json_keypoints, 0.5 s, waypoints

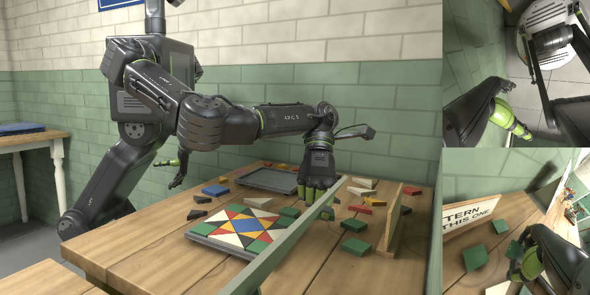R 529 -282 855, 1 0 -100, -1 -100 0, 22, tips 17 21 107, 17 72 108, 6 44 67, -10 40 59, -21 39 53. L -62 193 755, -86 -22 -46, -38 -32 87, 96, tips 15 12 123, 21 -106 124, 4 -106 125, -13 -107 122, -28 -104 102. Base. Camera 478 -936 1135, -25 95 -21, 97 26 0
{"right": {"points": [527.8, -282.3, 975.4, 529.1, -260.7, 855.5, 528.5, -302.8, 855.3], "thumb": [16.5, 20.5, 106.9], "index": [17.1, 71.6, 108.0], "middle": [6.3, 43.6, 66.8], "ring": [-9.6, 39.7, 58.7], "little": [-21.1, 39.2, 53.1]}, "left": {"points": [41.1, 218.5, 810.4, -84.5, 174.0, 805.2, -39.8, 211.1, 704.7], "thumb": [15.0, 12.0, 123.1], "index": [21.1, -105.7, 124.2], "middle": [4.0, -106.2, 125.3], "ring": [-12.5, -106.9, 121.5], "little": [-28.1, -104.4, 102.2]}, "base": [0.0, 0.0, 0.000]}

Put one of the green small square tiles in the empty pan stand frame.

{"right": {"points": [453.5, -186.1, 978.0, 448.2, -173.3, 858.0, 459.8, -198.0, 857.9], "thumb": [17.0, 27.1, 105.4], "index": [18.0, 64.9, 106.1], "middle": [6.3, 44.6, 62.5], "ring": [-10.5, 41.6, 56.4], "little": [-21.4, 41.2, 50.9]}, "left": {"points": [40.8, 218.6, 810.6, -84.8, 174.2, 805.2, -40.0, 211.3, 704.9]}, "base": [-0.1, 0.0, 0.000]}
